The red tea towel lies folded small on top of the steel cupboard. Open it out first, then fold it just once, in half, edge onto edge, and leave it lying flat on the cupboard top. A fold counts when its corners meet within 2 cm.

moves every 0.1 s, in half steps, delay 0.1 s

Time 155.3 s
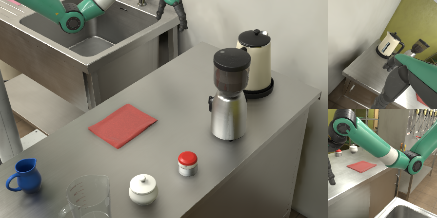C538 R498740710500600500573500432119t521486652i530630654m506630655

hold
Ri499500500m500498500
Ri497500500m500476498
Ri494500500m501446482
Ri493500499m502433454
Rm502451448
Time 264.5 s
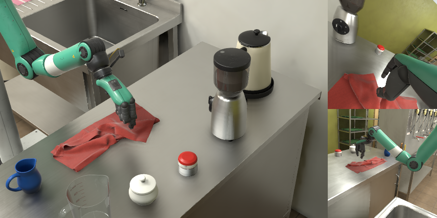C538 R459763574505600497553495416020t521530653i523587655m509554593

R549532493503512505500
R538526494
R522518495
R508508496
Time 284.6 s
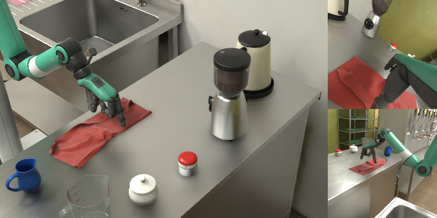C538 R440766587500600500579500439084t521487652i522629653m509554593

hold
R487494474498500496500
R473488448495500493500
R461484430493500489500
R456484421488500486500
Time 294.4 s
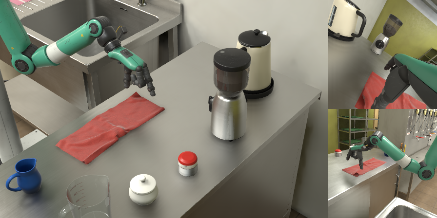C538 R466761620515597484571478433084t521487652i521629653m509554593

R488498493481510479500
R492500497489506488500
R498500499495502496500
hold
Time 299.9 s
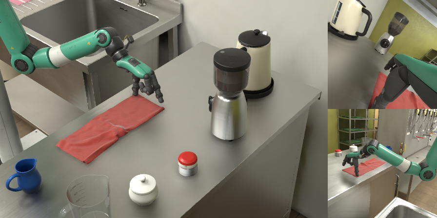C538 R474772623517597484571476434084t521487652i521629653m509554593

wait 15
R499498502
R497482500497504495500t500501500
R493464499490506490500
R485458496487508487500
R479462494486510486500t500500501
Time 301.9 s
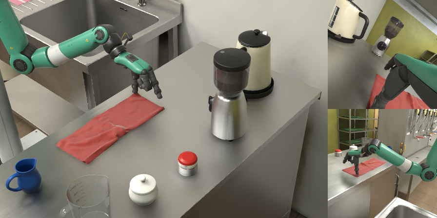C538 R473767623522595479568470433084t522487652i521629653m509554593

R478468493487508490500
R482476493492506494500
R490488497
R498496499498500499500
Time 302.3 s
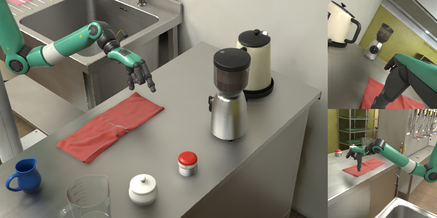C538 R469760621527592471561460432084t522488652i521629653m509554593

hold
hold
R481498479502498504500
R461496453505496507500
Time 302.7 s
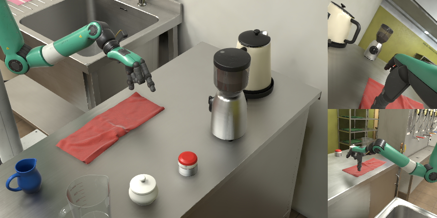C538 R468760620527592471562460432084t522487652i521629653m509554593

R446494434508492509500
R437496424510490513500
R431494419512488517500
R432494418513486518500
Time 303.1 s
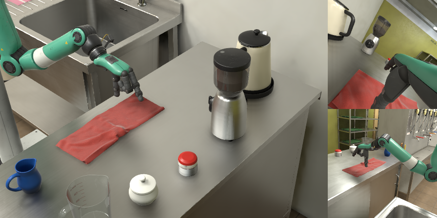C538 R455760606521595479569470434084t522487652i521629653m509554593

R435494418515486520500
R434496419515486520500
R434500419514486521500
R434504419515486522500
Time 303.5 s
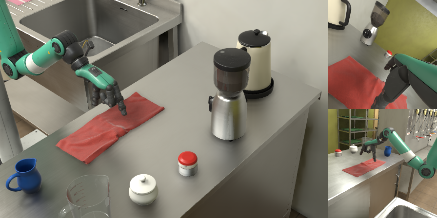C538 R439759588508599491580488441084t522487652i521629653m509554593

R435506418515486520500
R434510419513488518500
R434512422512490517500
R437514424509490515500
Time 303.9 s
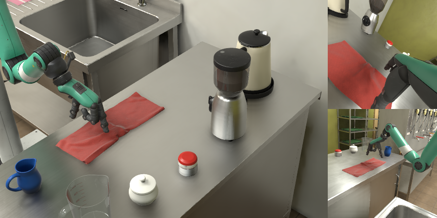C538 R424761570494600503586506449084t522487652i521629653m509554593

R446518434505494509500
R454524445503498505500
R466528463
R477530477499500502500
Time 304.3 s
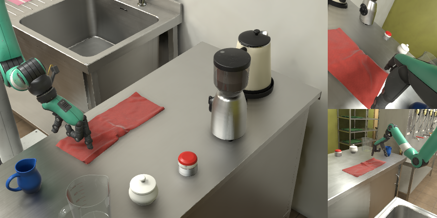C538 R412766557488599507587514453084t522487652i521629653m509554593

R490520490
R497506498
hold
R500498500
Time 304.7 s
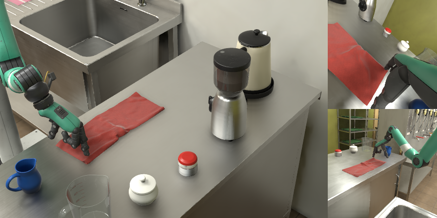C538 R410769555488599507587514454084t522487652i521629653m509554593

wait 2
R502510501
R500520503
R499522502
R499518502
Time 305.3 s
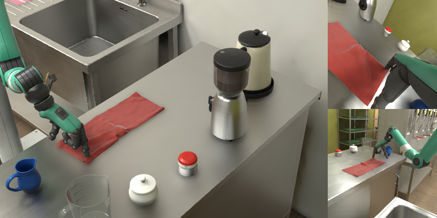C538 R410771555487599507587514453084t522487652i521629653m509554593

R500514500
R500508500
R500504500
hold
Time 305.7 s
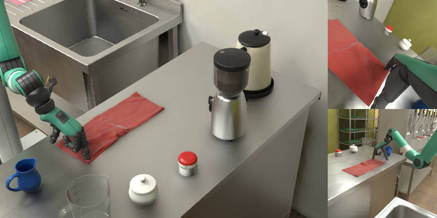C538 R410774555488599507587514453084t522487652i521629653m509554593

R494502498500502500500
R487502497502504501500
R485502496502504501500
R487502494502504501500
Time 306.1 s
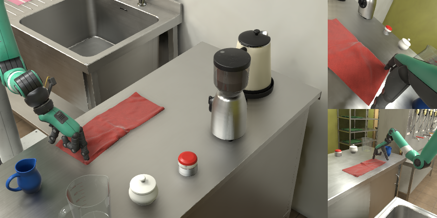C538 R408774555488599507587514452084t522487652i521629653m509554593

R485502496502506501500
R485502496
R484502495499504502500
R487502494500504503500i501498501
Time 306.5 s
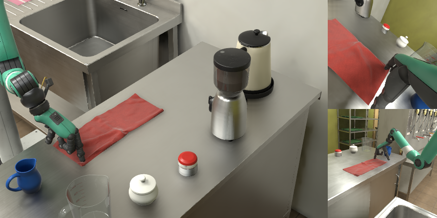C538 R405774554489599508585514450084t522487652i521630653m509554593

R491502498502504501500
R496500499
R499492502
R500482500
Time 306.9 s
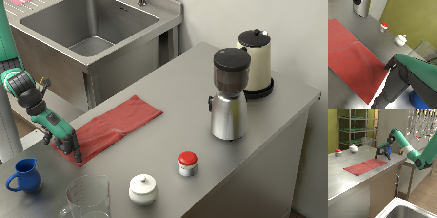C538 R403774553489599508584513447084t522487652i522629653m509554593

R501466498i499500500
R501458498i499501500
R500470500
hold
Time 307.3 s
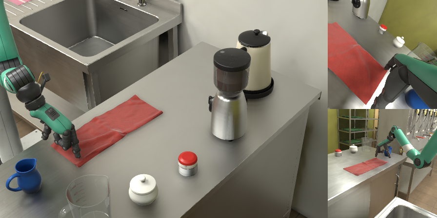C538 R404768553489599508584514447083t522487652i522628653m509554593

hold
hold
R502472504498500499500
R504442514495502496500
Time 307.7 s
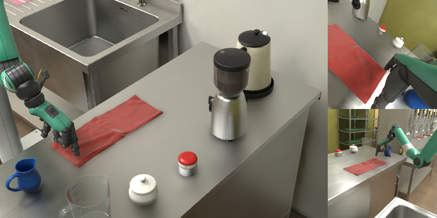C538 R403766553488599508584514447083t522487652i522627654m509554593

R509426530493504492500
R517424547492504488500
R524434563491504485500
R530448578491504485500
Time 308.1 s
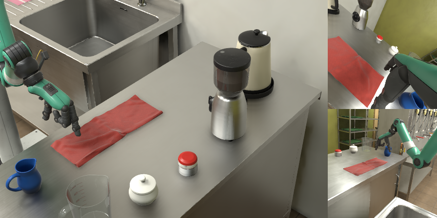C538 R407750561496600501583504444083t521487652i521627654m509554593

R532456585491506485500
R532458585491506485500
R534460583491504485500
R533462580493504487500
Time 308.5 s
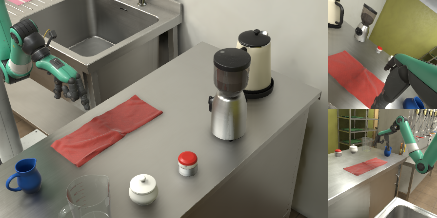C538 R414739579507599493580490441083t522487652i521627654m509554593

R528466571494504488500
R524470560495502491500
R520476549497500495500
R515482535500500497500
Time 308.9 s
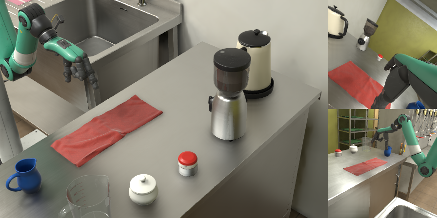C538 R421732594515598488577480440083t522487652i521627654m509554593

R509492517
R503498505
hold
hold
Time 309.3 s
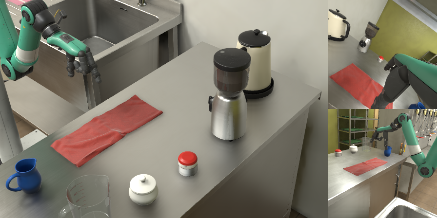C538 R422730597516598488577480440083t522487652i521627654m509554593

hold
hold
hold
hold
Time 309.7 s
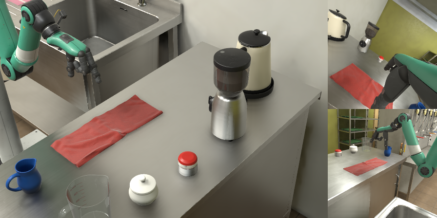C538 R422730597516598488577480440083t522487652i521627654m509554593

hold
hold
hold
hold
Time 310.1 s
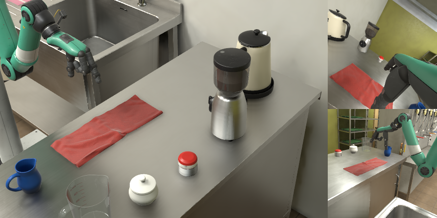C538 R422730597516598488577480440083t522487652i521627654m509554593

done
